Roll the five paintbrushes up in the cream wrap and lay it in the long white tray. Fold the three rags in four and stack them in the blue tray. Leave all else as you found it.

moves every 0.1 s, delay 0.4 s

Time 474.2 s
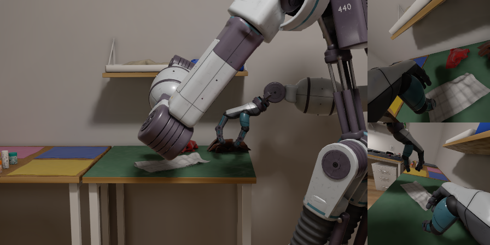C508 R543589749472593474409483538037t521530653i530586654m506587655e695547739 L481572730495600507558508419042t521473653i530410655m506410655e486555595

hold
hold
L501500502500502500500
L501502504500505500500
L502504505499509500500
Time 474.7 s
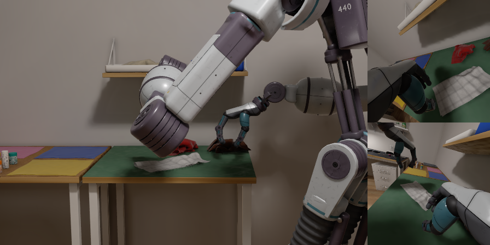C508 R543589749473593475409483538037t521530653i530586654m506587655e695547739 L474572721495600507558509419042t521473653i530410655m506410655e483550584

L503505507499512500500
L503505508499513500500
L503505508499513500500
L503505507499514499500
L503506507499514499500
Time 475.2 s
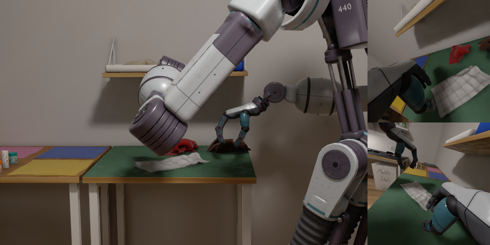C508 R543589749473593475409484538037t521530653i530586654m506587655e695547739 L475573723496600507551508414042t521473653i530410655m506410655e482549585

L503506508499514500500
L504507508499514500500
L503506509499513499500
L503507508499513499500
L503507508499514499500
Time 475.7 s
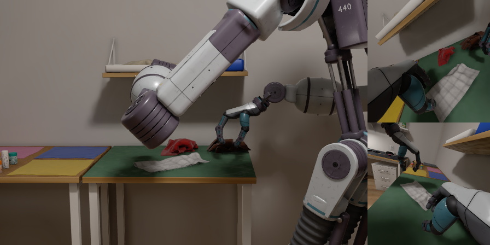C508 R543589749473593475409484538037t521530653i530586654m506587655e695547739 L477576727497600505528506404042t521473653i530410655m506410655e477545586

L504507507499514499500
L504507508499514500500
L504508507499514500500
L504508508499513499500
L503508508499513499500
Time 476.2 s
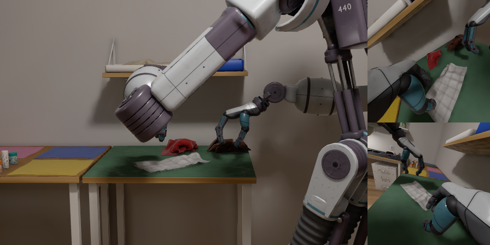C508 R543589749473593475409484538037t521530653i530586654m506587655e695547739 L479580731499600503501503400042t521473653i530410655m506410655e473541591

L503508508499514500500
L503508507499514500500
L504508507499514500500
L505508507500514500500
L504509507500513500500
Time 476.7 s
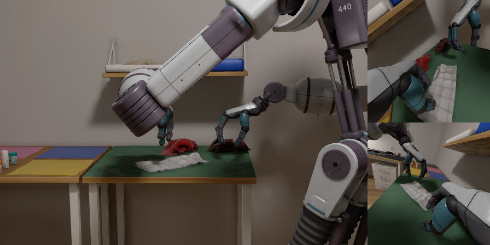C508 R543589749473593475409484538037t521530653i530586654m506587655e695547739 L482584735500600501475501403042t521473653i530410655m506410655e470539597

L504510507500513499500
L504510507500514499500
L503509507500514500500
L504510507500514500500
L505511507500513500500
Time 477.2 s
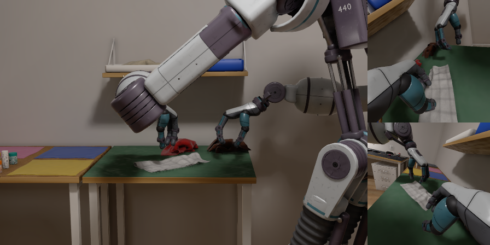C508 R543589749473593475409484538037t521530653i530586654m506587655e695547739 L484589739499600500451500413042t521473653i530410655m506410655e469538605

L504510506500513501500
L503509506500512500500
L502508504499510500500
L503506503499507500500
L501502502500504500500
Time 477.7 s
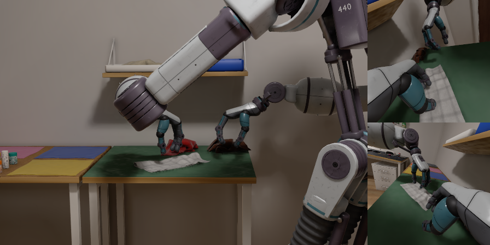C508 R543589749473593475409484538037t521530653i530586654m506587655e695547739 L486594743501600501430501429042t521473653i530410655m506410655e470538615

hold
hold
hold
L500504500
L500508500
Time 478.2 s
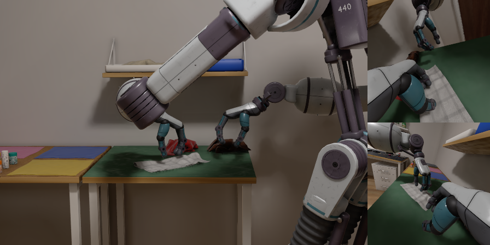C508 R543589749473593474409484538037t521530653i530586654m506587655e695547739 L488598745501600500419501442042t521473653i530410655m506410655e471538622

L501509500
L500508500500500501500
L500509500
L500508500
L500505500
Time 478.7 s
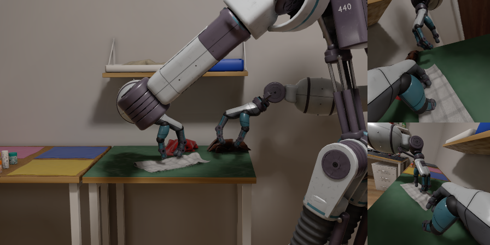C508 R543589749473593474409484538037t521530653i530586654m506587655e695547739 L488600745501600500419501442042t521473653i530410655m506410655e471539622

Le498497500
hold
hold
hold
hold
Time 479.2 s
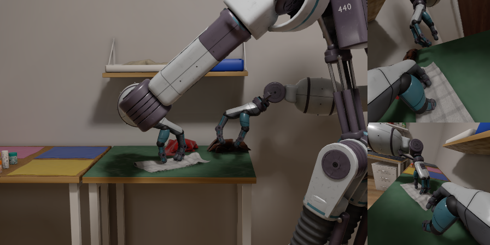C508 R543589749473593474409484538037t521530653i530586654m506587655e695547739 L488603745500600500419500442042t521473653i530410655m506410655e472540622

L500501500
L500503500
L500504500
L500503500
L500503500
L500504500
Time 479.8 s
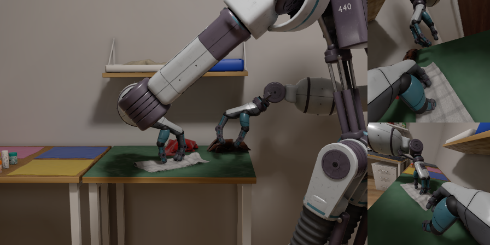C508 R543589749473593474409484538037t521530653i530586654m506587655e695547739 L488604745500600500419500442042t521473653i530410655m506410655e472539622

L500504500
hold
L500504499
hold
hold
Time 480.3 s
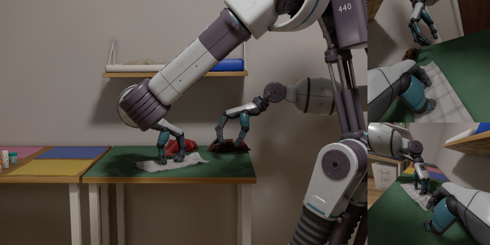C508 R543589749473593475409484538037t521530653i530586654m506587655e695547739 L488605745500600500419500442042t522473653i530410655m506410655e472539622

Lt500497500i500503500m500503500
Lt500494500i500506500m500505500
Lm500505500
L500503500i500506500m500505500
L500503500t500495500i500506500m500505500
Lt500495500i500506500m500505500
Lt500495500i500506500m500505500
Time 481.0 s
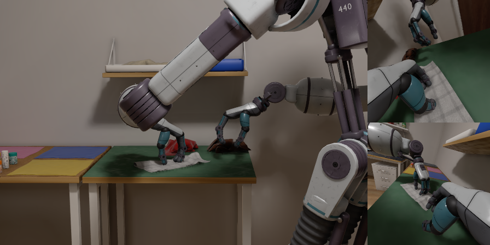C508 R543589749473593474409484538037t521530653i530586654m506587655e695547739 L488605745499600500419500442040t521473653i530413655m506413655e472539622

Lt500494500i500506500m500505500
Lt500494500i500506500m500505500
L500503500t500494500i500506500m500505500
Lt501493500i500507500m500506500
Lt501493500i500507500m500506500
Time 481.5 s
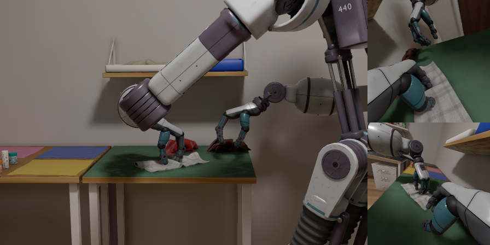C508 R543589749473593474409484538037t521530653i530586654m506587655e695547739 L488605745499600500419499442026t521468654i530421655m506421655e472539622

Lt501492499i500507499m500506499
Lt500492499i500508499m500506500
Lt500498499i500507499m500505500
Li500506499m500505500
Lm500506500
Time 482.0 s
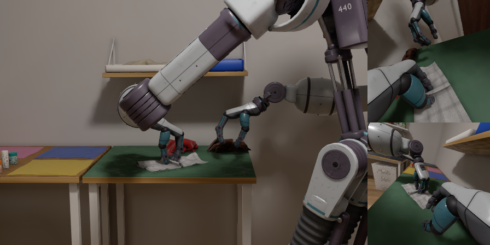C508 R543589749473593475409484538037t521530653i530586654m506587655e695547739 L488605745499600500419499442011t521461654i530430655m506429655e472539622

Lt501492498i499505498m500501499
Lt502484496i499508497m500502498
Lt502478494i499512495m501504497
Lt502479494i499513495
hold
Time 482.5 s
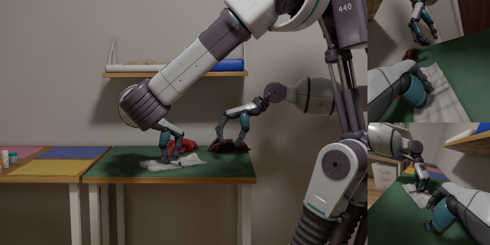C508 R543589749473593474409484538037t521530653i530586654m506587655e695547739 L488605745499600500419500442002t521460654i530437655m506436655e472539622

L500504499t502480494
Lm500505497
hold
Lt503479493i500514494
hold
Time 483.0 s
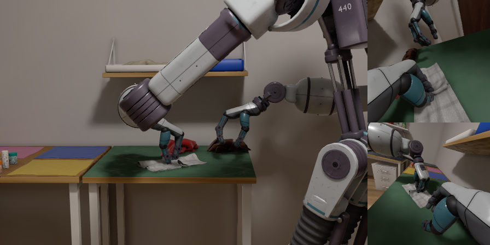C508 R543589749473593475409483538037t521530653i530586654m506587655e695547739 L488605745500600500419500442000t521456653i529437655m506437654e472540622

Lm500505498
hold
hold
L500503500
hold
hold
L500504499
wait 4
L500500499
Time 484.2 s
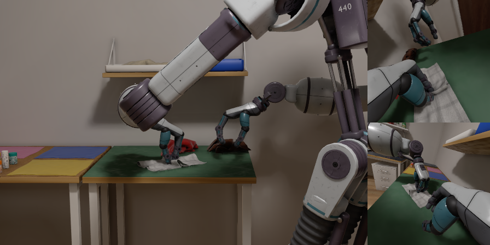C508 R543589749473593475409483538037t521530653i530586654m506587655e695547739 L488605745500600500419500442000t521456654i530437655m506437654e472540622

L500496499
L499491500
L499486500
L500484500499500500500
L500484499
L500485500
L500486500500500499500
L500489499
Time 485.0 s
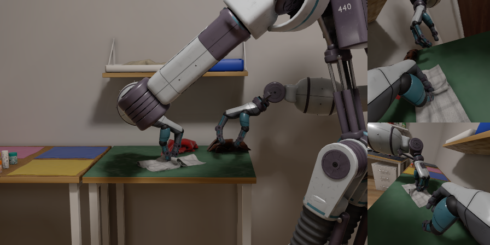C508 R543589749473593475409483538037t521530653i530586654m506587655e695547739 L487601745500600500419500442000t521456653i530437655m506437654e471538622

L500492499
L500496500
hold
hold
hold
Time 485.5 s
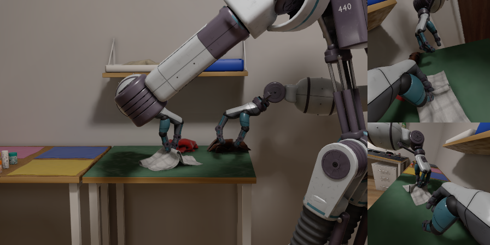C508 R543589749473593475409483538037t521530653i530586654m506587655e695547739 L488593744500600500419500442000t521456653i530437655m506437654e469536621

hold
L500495500
L500489499
L500482499
L501479499
L502475499
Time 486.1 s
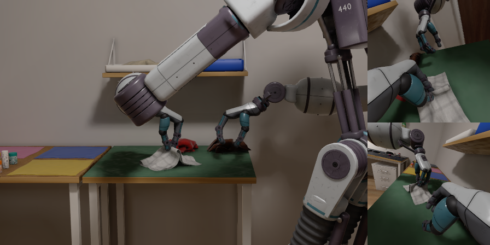C508 R543589749473593474409484538037t521530653i530586654m506587655e695547739 L488592744500600500419500442000t521456653i530437655m506437654e469536621

L502475498
L502474498
L502474498500499500500
L503473498
L503474498500499500500e492490498
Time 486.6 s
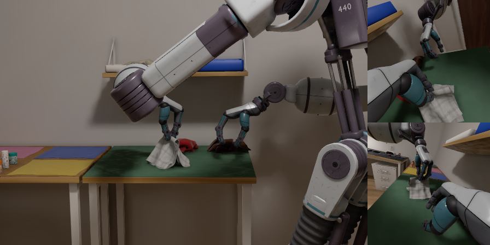C508 R543589749473593474409484538037t521530653i530586654m506587655e695547739 L488581744500600500419500442000t521456653i530437655m506437654e467533621

L503476498500498500500e492490499
L503477498
L503481498
L503487498
L501494499499499499500
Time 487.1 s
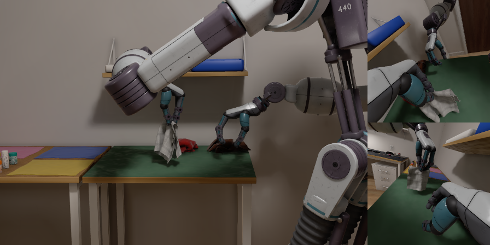C508 R543589749473593474409484538037t521530653i530586654m506587655e695547739 L489566743500600500420500440000t521456653i530437655m506437654e463528620

hold
L500500500500500500500
hold
hold
hold
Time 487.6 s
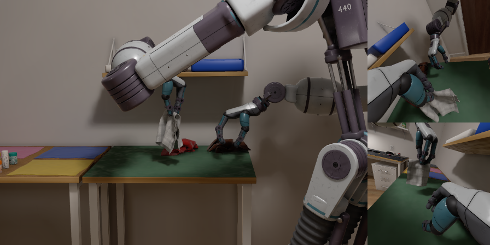C508 R543589749473593474409484538037t521530653i530586654m506587655e695547739 L490559742500600500421500439000t521456653i530437655m506437654e461525620

hold
hold
hold
hold
hold
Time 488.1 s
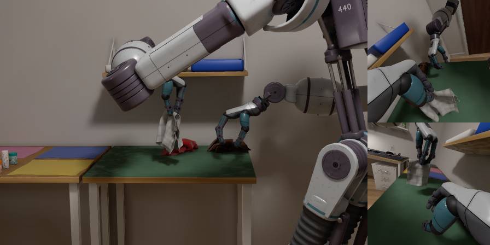C508 R543589749473593474409484538037t521530653i530586654m506587655e695547739 L490559742500600500421500439000t521456653i530437655m506437654e461525620

hold
hold
hold
hold
hold
